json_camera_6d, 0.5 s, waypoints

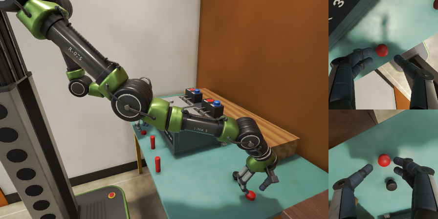R 312 270 604, 0 91 42, -100 2 -3, 43, tips 0 -31 146, 12 29 147, -12 30 147. L -123 97 993, 4 89 44, -37 43 -82, 43, tips 0 31 145, 12 -29 147, -12 -29 147. Base. Camera 1321, -3 -90 -43
{"right": {"position": [0.312, 0.270, 0.604], "rotation": [0.039, 0.423, -0.905, -0.999, 0.019, -0.035], "gripper": 0.043, "thumb": [0.000, -0.031, 0.146], "index": [0.012, 0.029, 0.147], "middle": [-0.012, 0.030, 0.147]}, "left": {"position": [-0.123, 0.097, 0.993], "rotation": [0.927, 0.130, -0.351, -0.372, 0.427, -0.824], "gripper": 0.043, "thumb": [0.000, 0.031, 0.145], "index": [0.012, -0.029, 0.147], "middle": [-0.012, -0.029, 0.147]}, "base": [0.000, 0.000, 0.000]}

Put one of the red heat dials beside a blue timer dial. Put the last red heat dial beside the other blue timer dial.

{"right": {"position": [0.312, 0.270, 0.604], "rotation": [0.039, 0.423, -0.905, -0.999, 0.019, -0.035], "gripper": 0.043, "thumb": [0.000, -0.031, 0.146], "index": [0.012, 0.029, 0.147], "middle": [-0.012, 0.030, 0.147]}, "left": {"position": [-0.122, 0.098, 0.995], "rotation": [0.927, 0.133, -0.352, -0.374, 0.427, -0.823], "gripper": 0.044, "thumb": [0.000, 0.031, 0.145], "index": [0.012, -0.030, 0.146], "middle": [-0.012, -0.029, 0.146]}, "base": [0.000, 0.000, 0.000]}
